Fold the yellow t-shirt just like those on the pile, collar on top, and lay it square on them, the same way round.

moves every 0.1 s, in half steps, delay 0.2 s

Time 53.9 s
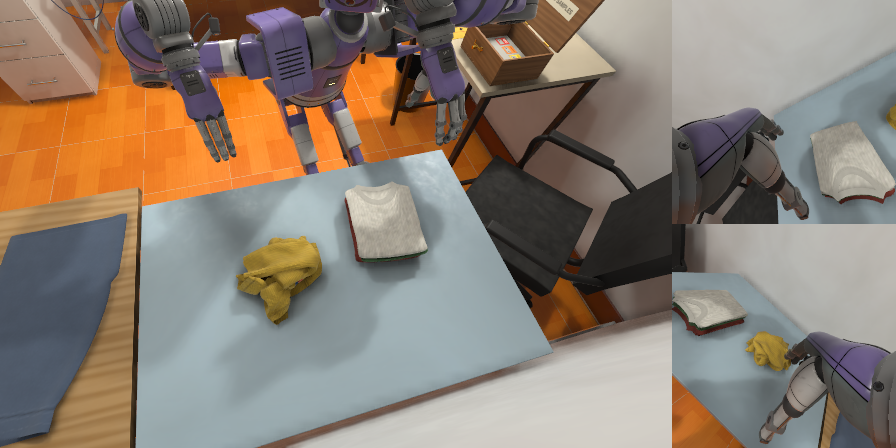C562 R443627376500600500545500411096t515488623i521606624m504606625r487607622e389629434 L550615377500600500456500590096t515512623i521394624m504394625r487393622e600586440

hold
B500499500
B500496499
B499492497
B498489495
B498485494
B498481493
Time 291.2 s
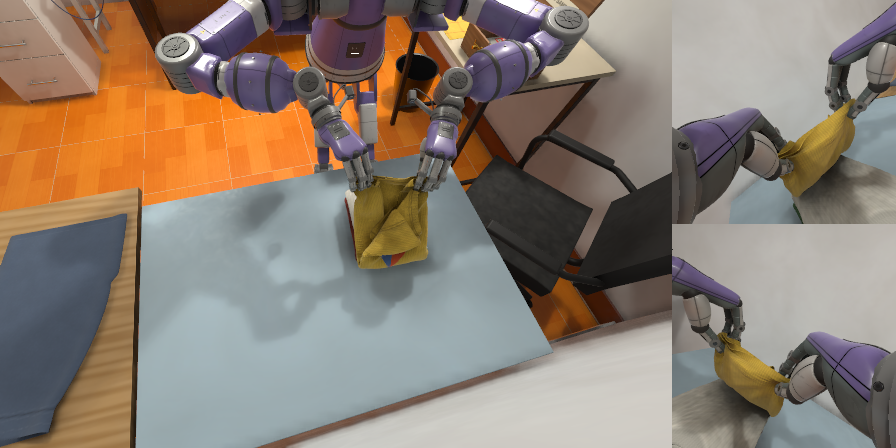C562 R520640357533584456534446423002t515540624i522558625m504557625r487552622e421614414 L551642358479583449514554583003t516461624i521443626m504443625r487449622e633604435

R500516517 L500516514
R501510510 L501510507499500499500
L500502503
hold
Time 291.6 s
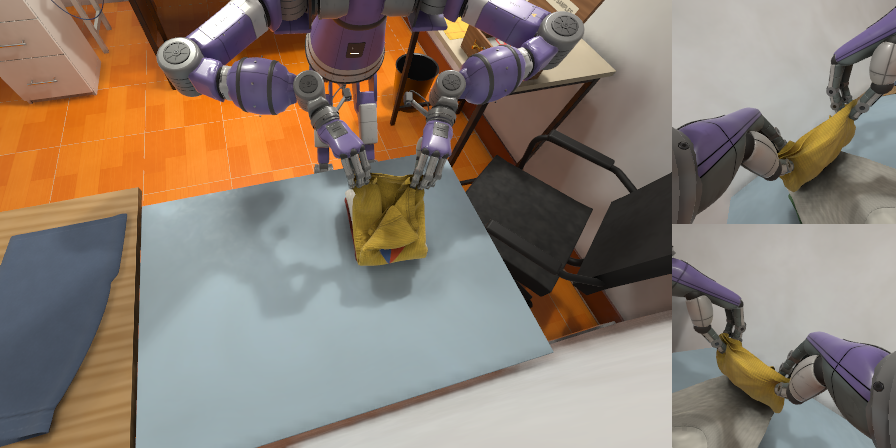C562 R519643360534582455535444425002t515540624i522558625m504557625r487552622e420617416 L552646361479583448514556582003t516461624i521443626m504443625r487449622e634607436

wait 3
R499502504499500499500 L500504506499500501500
R500506511 L500506511
R498512518499500499500 L500510517497500500500
R498514521497502500500 L500512520
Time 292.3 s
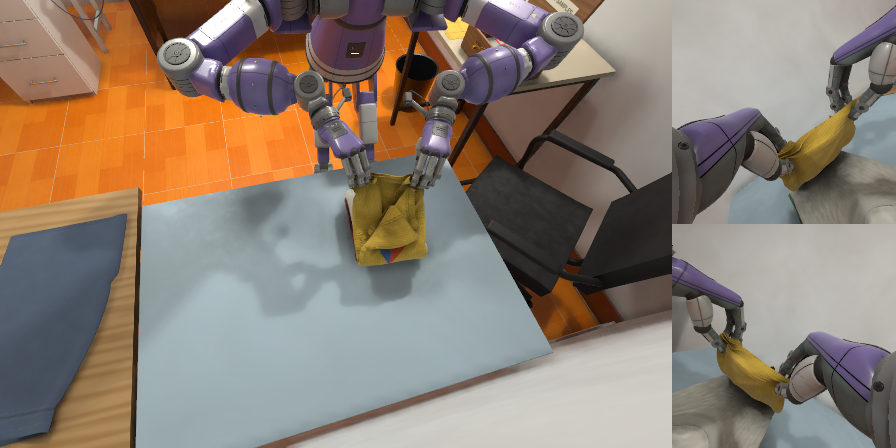C562 R519644361535582455534444425002t515540624i522558625m504557625r487552622e419618417 L551647362479582447514556582003t516461624i521443626m504443625r487449622e634608437

R497518523496502499500 L498516521497500500500
R500518523496500499500 L500516520496500501500
R498520518 L500518517496500501500
R500522517497500500500e496510507 L498520516496500501500
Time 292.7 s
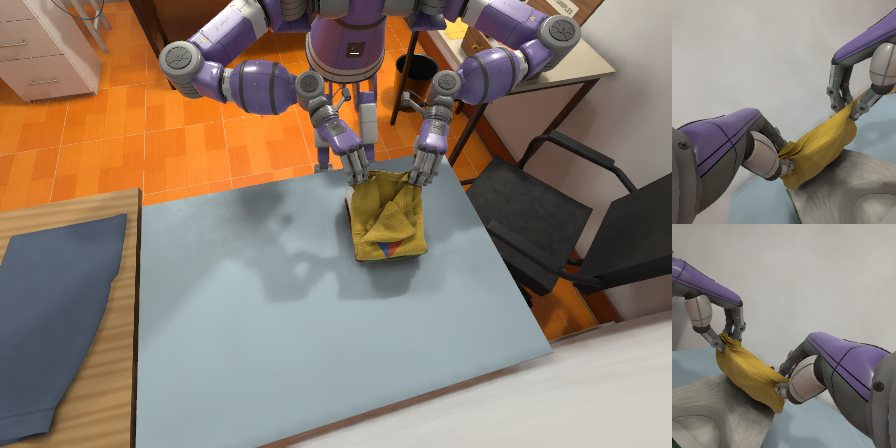C562 R519647366535581452533442426002t515540624i522558625m504557625r487552622e419622419 L551649366479581445514558580003t516461624i521443626m504443625r487449622e635612439

R500522514496500499500 L500522514
R500524514497500497500 L501522513497500500500
R498526513497500497500 L500524511496500501500
R500526511496500499500 L500524511496500501500
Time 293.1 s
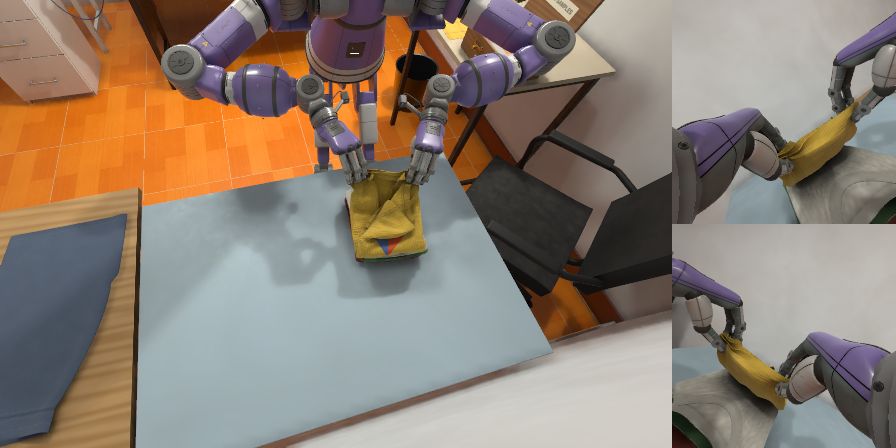C562 R519652369536579450533440427002t515540624i522558625m504557625r487552622e418625421 L551654369478579443513560579003t516461624i521443626m504443625r487449622e635616441

R500526511496500499500 L501524510494500500500e500510503
R500526511 L501524510e496512501
R500526508496498499500 L500524508497500500500
R501526510 L500524508496500501500
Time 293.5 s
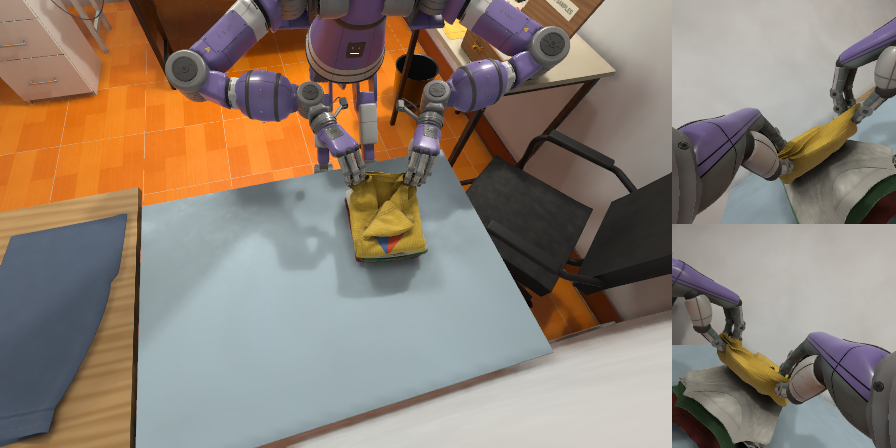C562 R519657371537577448532437429002t515540624i522558625m504557625r487552622e418629423 L551659372478577440513563577003t516461624i521443626m504443625r487449622e635619442

R501526510497500497500 L501524507496500501500
R501528507496500499500 L501526507497500500500
R500528506496500499500 L500526506497500500500
R500528506e503512506 L500526506497500500500
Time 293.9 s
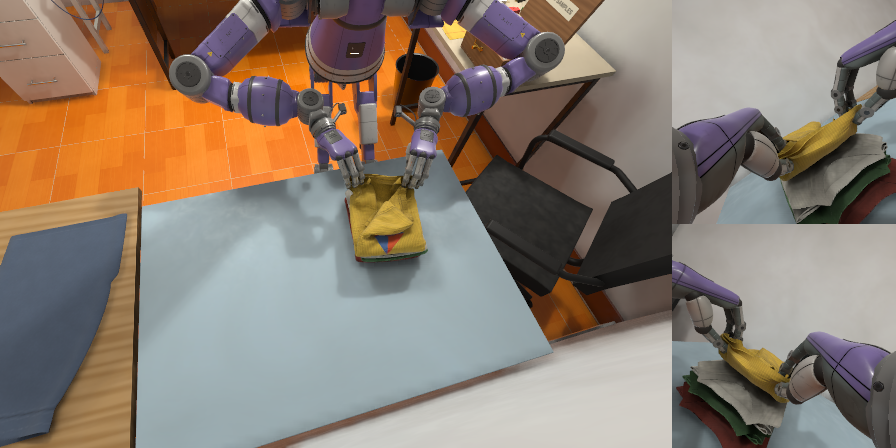C562 R519663373538575447531435431002t515541624i522558625m504557625r487552622e418633425 L551664373477575438513565575003t516461624i521443626m504443625r487449622e635623443

R499522504499500499500e503508503 L500518503497500500500
R499514501e503506503 L500514503
Re501504501 L499508501499500501500
R500502500
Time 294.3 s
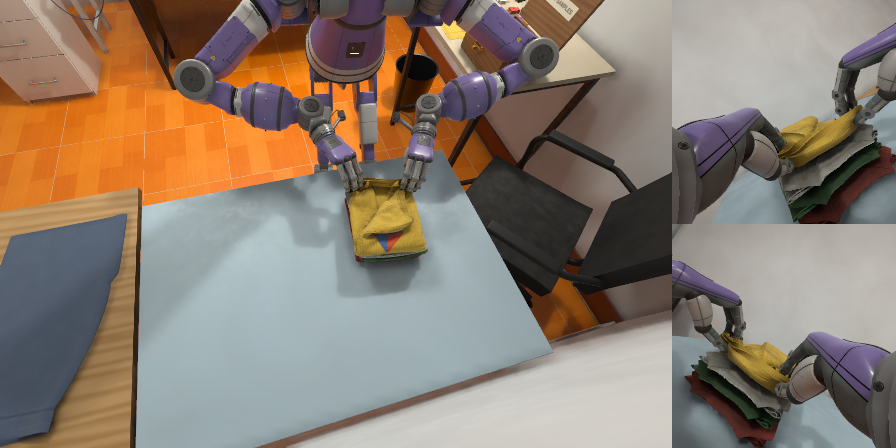C562 R519668374539574445531433432002t515541624i522558625m504557625r487552622e419635427 L551668374477574437513567574003t516461624i521443626m504443625r487449622e634626444

hold
hold
Rt501508497i499494498m501497499r500501500
R501498499t500501499i499499499m500501499r500506500
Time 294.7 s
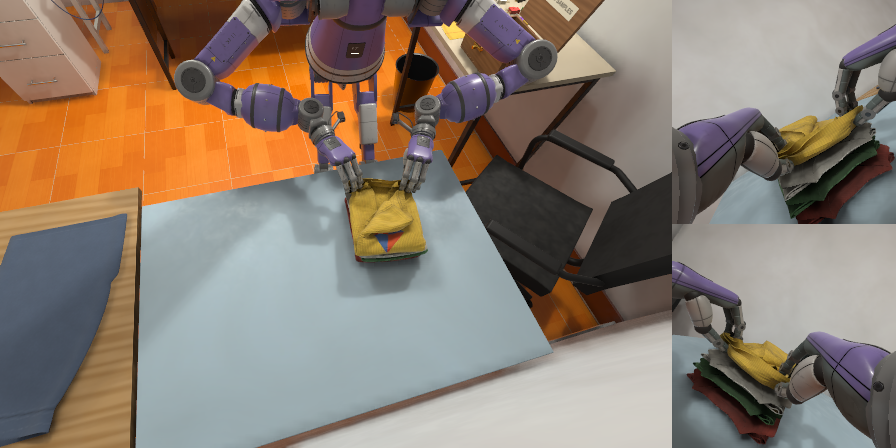C562 R519669374539574445531433432002t515540624i522558625m504557625r487552622e419635427 L551669374477574437512567573003t516461624i521443626m504443625r487449622e634627444

Rt500492500i499504500m500505500r500511500
R500496500t500489501i500506500m500507500r500511500
Rt500489501i500506501
Rt500494500
Rt499496500i500501500
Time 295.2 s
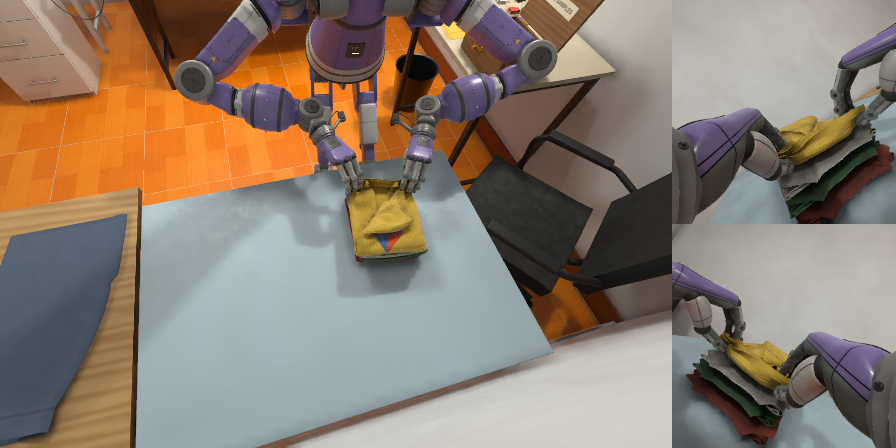C562 R519668374539574445531433432015t515533624i521562625m504563625r487563622e418635427 L551669374477574437512567573003t516461624i521443626m504443625r487449622e634627444

Rt499497501
Rt499497501
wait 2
R497502508t500496501
R497500520500496500500t500495501i500502500m500502500r500502500
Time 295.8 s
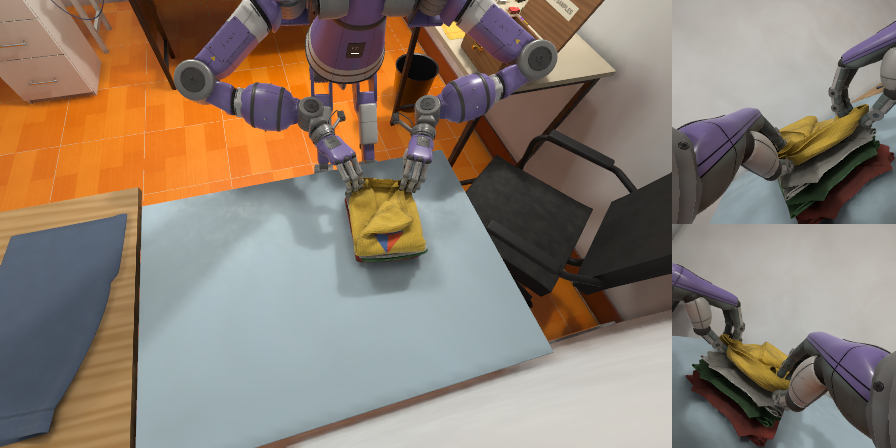C562 R519668374539574445531433432019t515530624i521564625m504565625r487565622e418635427 L551669374477574437512567573003t516461624i521443626m504443625r487449622e634627444

R493500532500492500500t500494501
R490496538500490500500t500494500i500503500m500503500r500503500
R490484532501486501500t500499500
R493474521504482504500i500502500m500502500r500502500
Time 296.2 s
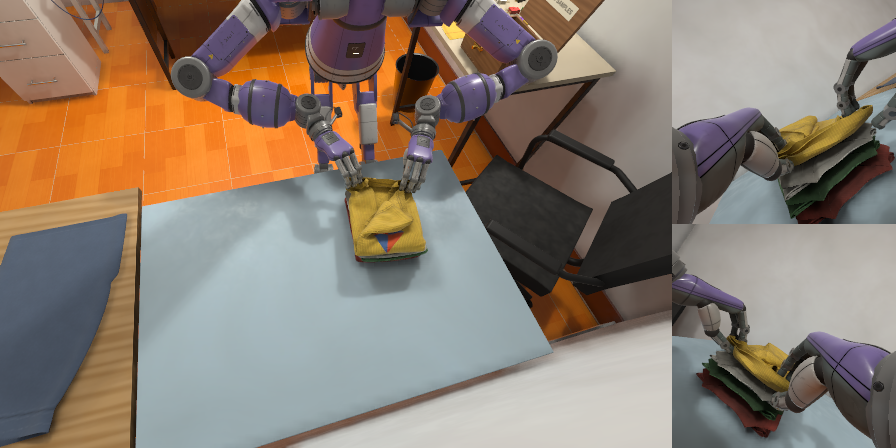C562 R518667381541574447534433434027t515525625i521566625m504567625r487567622e415634430 L551669374477574437512567573003t516461624i521443626m504443625r487449622e634627444

R496464504508480509500t500500499i500503500m500502500r500503500
R502454490511480511500m500502500e486438486
R503452483513480513500t500497500i500503500m500503500r500503500e493436479
R504454479513482513500m500503500e497440477
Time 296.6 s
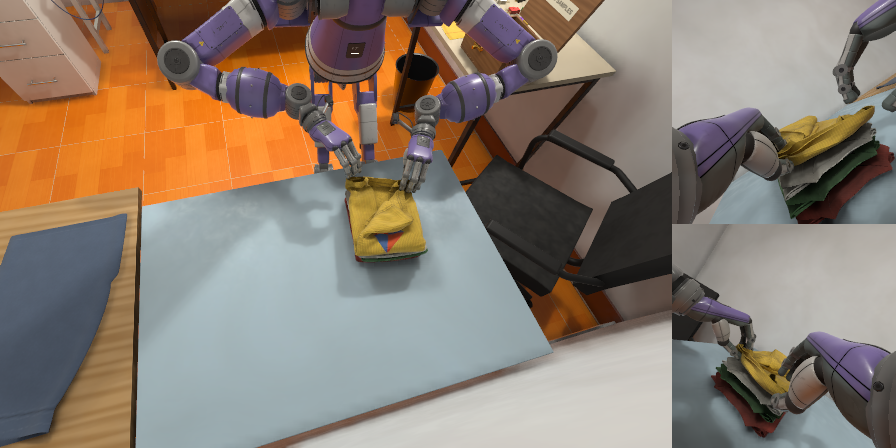C562 R517660383544579457547439436030t515524624i521570625m504569625r487570622e411624430 L551669374477574436512567573003t516461624i521443626m504443625r487449622e634627444

R506464480513484513500i500502500r500502500e503444475
R509470477513488513500t500498500i500502500m500502500r500502500e509452472
R512480475513490513500e514460469
R513482473511492514500t500498500i500502500r500502500e522460465
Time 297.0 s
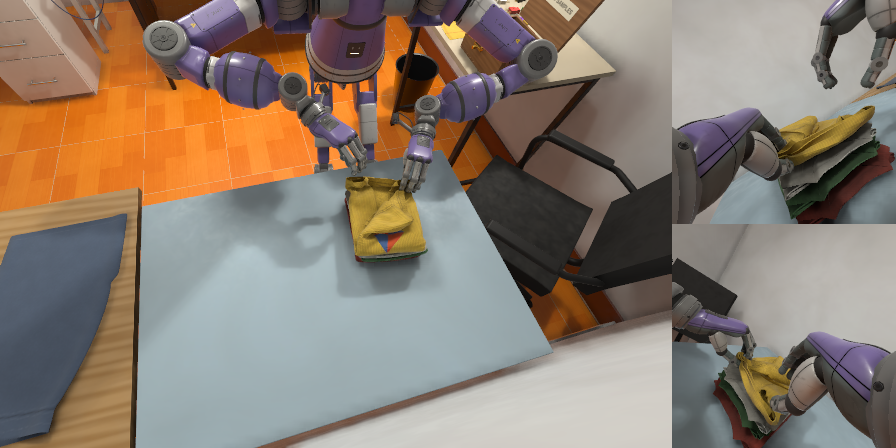C562 R518652379540587469560450437035t515522625i521572625m504572625r487573622e411612425 L551669374477574437512567573003t516461624i521443626m504443625r487449622e634627444

R514482472511492514500i500501500m500501500e526456463
R517484469510492513500i500501500m500501500e529454464
R522486465510492513500t500499500m500501500
R523488463511492514500t500499500i500501500m500502500r500501500
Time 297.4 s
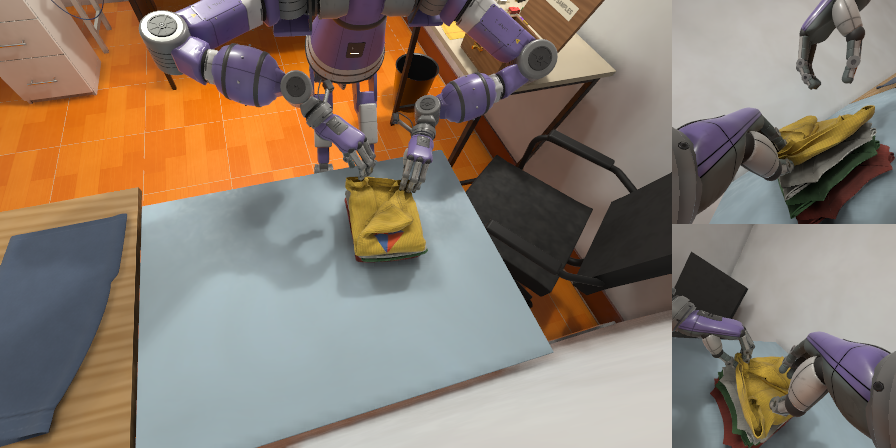C562 R521649373532592479569462438039t515520625i521574625m504574625r487575622e416603417 L551669374477574436512567573003t516461624i521443626m504443625r487449622e634627444

R524488459511492514500i500501500m500501500
R526488458511492514500t500498500i500502500m500501500r500502500
R530490454511492514500m500501500
R533492454510492513500
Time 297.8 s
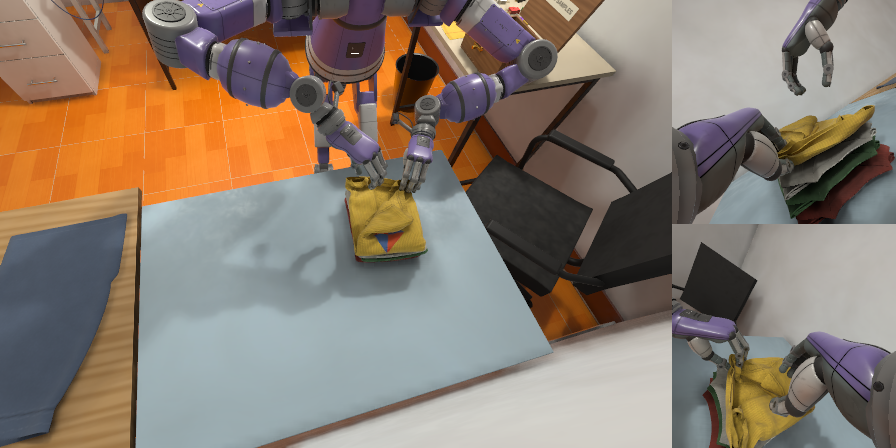C562 R526646364523597488576474440041t515519625i521575625m504575625r487576622e426592409 L551669374477574437512567573003t516461624i521443626m504443625r487449622e634627444

R533494451510492513500m500501500
R533496451510492513500t501499500i500501500m500501500
R529496458507494510500r500501500e555494474
R523498469506496509500t500499500e541498482
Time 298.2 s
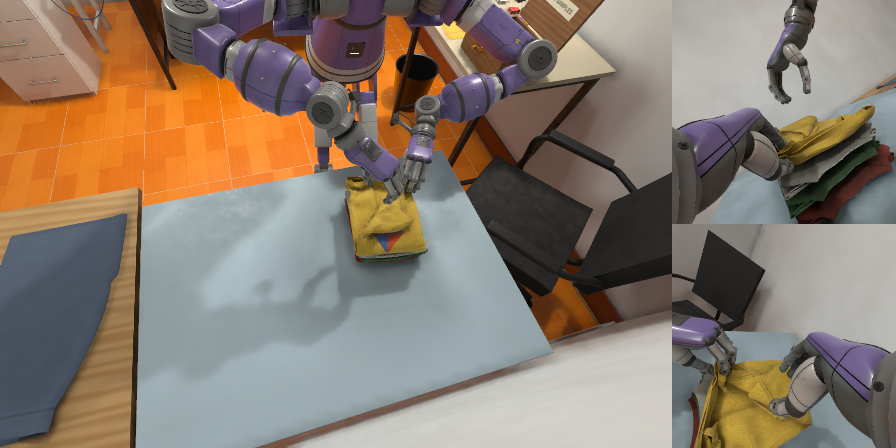C562 R533645354514599497581487444043t515518625i521576625m504576625r487577622e440587401 L551669374477574437512567573003t516461624i521443626m504443625r487449622e634627444

R510500485e524496490
hold
L500502500
hold
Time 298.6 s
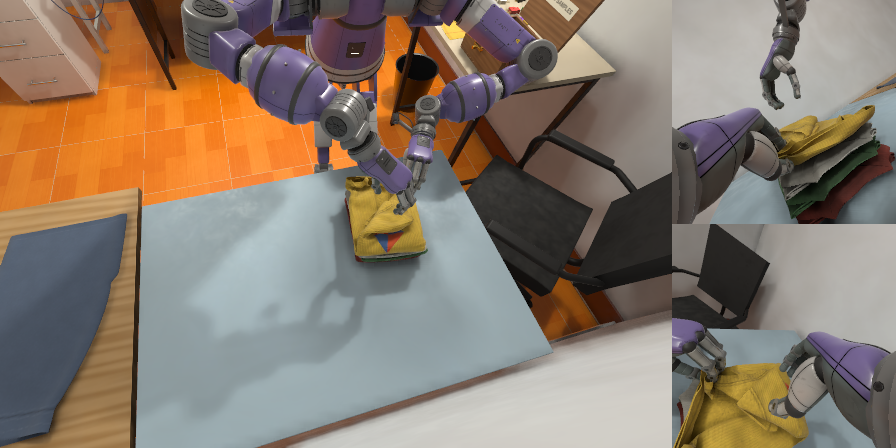C562 R536645350510599500583492445045t515517625i521577625m504577625r487577622e446586398 L551669374477574437512567573003t516461624i521443626m504443625r487449622e634626444

hold
hold
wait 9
R509500494501500501500
R519502487504500504500
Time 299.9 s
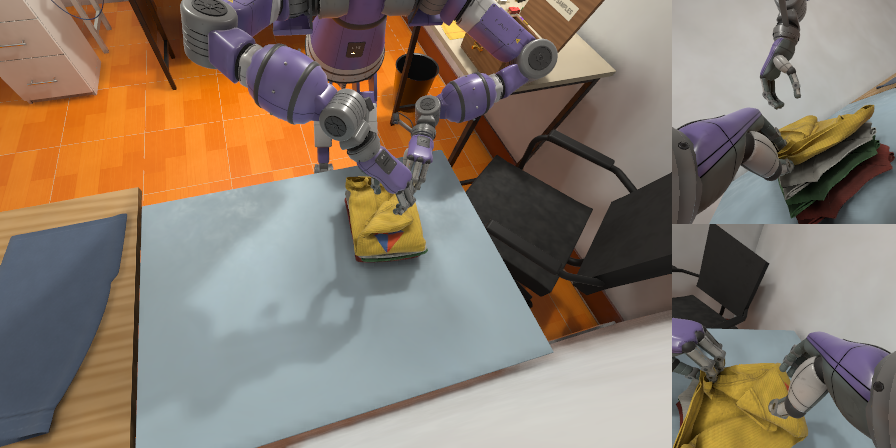C562 R536645350510599500583491445045t515517625i521577625m504577625r487577622e446586399 L551669374477574437512567573003t516461624i521443626m504443625r487449622e634626444

R528504480506500509500
R534506478506502511500
R536508476507502513500
R534512478506502511500
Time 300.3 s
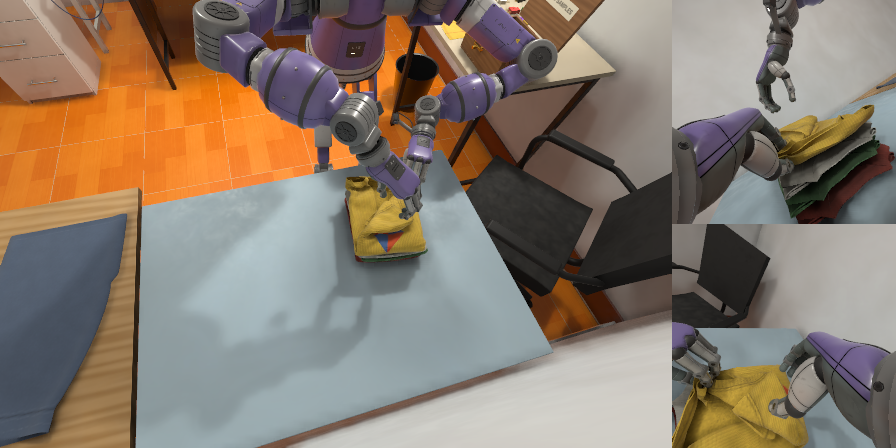C562 R541646347504600503583498444045t515517625i521577625m504577625r487577622e455587395 L551669374477574437512567573003t516461624i521443626m504443625r487449622e634626444

R530514482506502511500
R524514485506502511500
R520516486506502511500
R516518487506502511500
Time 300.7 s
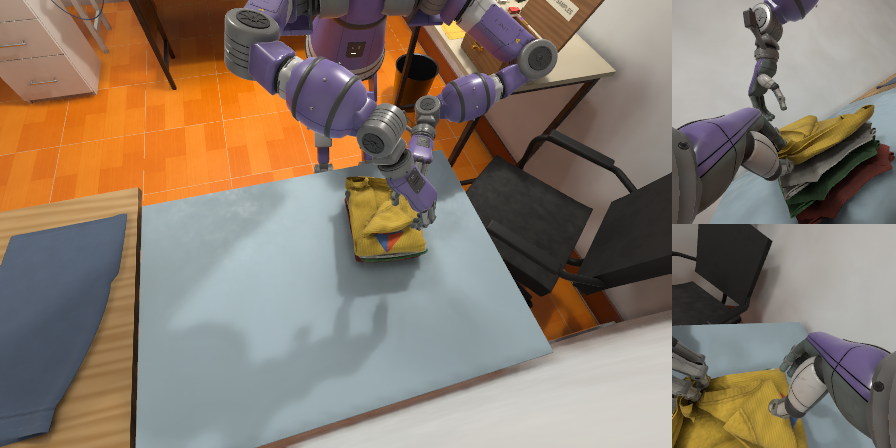C562 R547649343496600509582509443045t515517625i521577625m504577625r487577622e467589393 L551669374477574437512567573003t516461624i521443626m504443625r487449622e634626444

R510518493507502510500
R504518496506500509500
R501524499504500507500
R501528499503500506500
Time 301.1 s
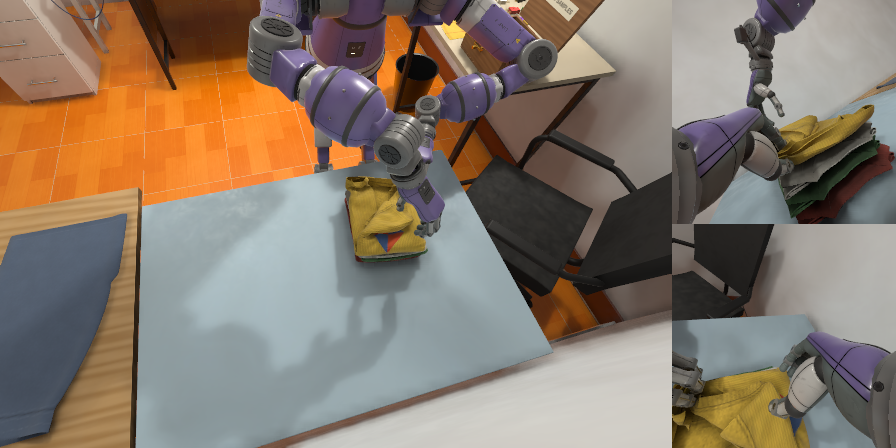C562 R549653341488598514580518443045t515517625i521577625m504577625r487577622e476591392 L551669374477574437512567573003t516461624i521443626m504443625r487449622e634626444

R501532499503500506500
R500532500503500506500
R500528500503500506500
R500522500e511504500
